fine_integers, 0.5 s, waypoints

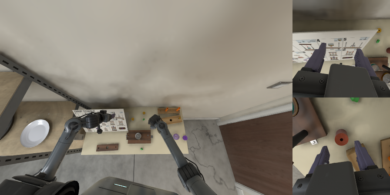R 370 -22 100, 0 1 -100, 100 6 0, 61. L 348 331 294, 42 0 -91, 0 -100 0, 69. Base. Head 11 66. Camera 218 11 1038, 40 8 -91, 19 -98 0
36960,-2187,10033,-21465,-22829,-110,6073,34811,33102,29422,30671,31,6746,6854,0,0,0,1934,11505

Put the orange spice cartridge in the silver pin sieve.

37018,-2296,4624,-21194,-23215,12,6073,34807,33135,29425,30668,29,6741,6854,-3,-19,2,1913,11505
